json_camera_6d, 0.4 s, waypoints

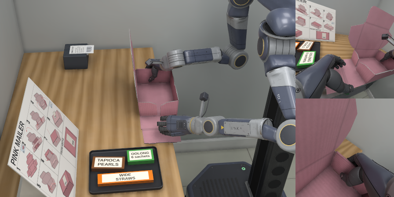R 10 -91 1852, -25 71 65, -34 -70 63, 3, tips 17 39 123, 23 60 125, 3 54 125, -11 50 119, -27 55 110. L 99 85 1571, -7 3 100, 100 -1 7, 69, tips 15 -6 126, 21 -90 126, 4 -91 126, -13 -92 122, -27 -95 107. Base. Camera 1080, 1 -79 -61
{"right": {"position": [0.010, -0.091, 1.852], "rotation": [-0.906, 0.064, -0.418, -0.339, -0.698, 0.630], "gripper": 0.003, "thumb": [0.017, 0.039, 0.123], "index": [0.023, 0.060, 0.125], "middle": [0.003, 0.054, 0.125], "ring": [-0.011, 0.050, 0.119], "little": [-0.027, 0.055, 0.110]}, "left": {"position": [0.099, 0.085, 1.571], "rotation": [-0.009, -1.000, 0.030, 0.998, -0.006, 0.069], "gripper": 0.069, "thumb": [0.015, -0.006, 0.126], "index": [0.021, -0.090, 0.126], "middle": [0.004, -0.091, 0.126], "ring": [-0.013, -0.092, 0.122], "little": [-0.027, -0.095, 0.107]}, "base": [0.000, 0.000, 0.000]}

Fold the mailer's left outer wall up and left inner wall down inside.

{"right": {"position": [0.011, -0.087, 1.854], "rotation": [-0.907, 0.071, -0.415, -0.344, -0.694, 0.632], "gripper": 0.000, "thumb": [0.011, 0.060, 0.113], "index": [0.020, 0.041, 0.117], "middle": [0.005, 0.042, 0.118], "ring": [-0.011, 0.045, 0.116], "little": [-0.027, 0.055, 0.109]}, "left": {"position": [0.154, 0.141, 1.521], "rotation": [0.038, -0.997, -0.061, 0.998, 0.035, 0.047], "gripper": 0.056, "thumb": [0.015, -0.010, 0.125], "index": [0.021, -0.082, 0.126], "middle": [0.004, -0.080, 0.126], "ring": [-0.013, -0.080, 0.122], "little": [-0.027, -0.083, 0.110]}, "base": [0.000, 0.000, 0.000]}
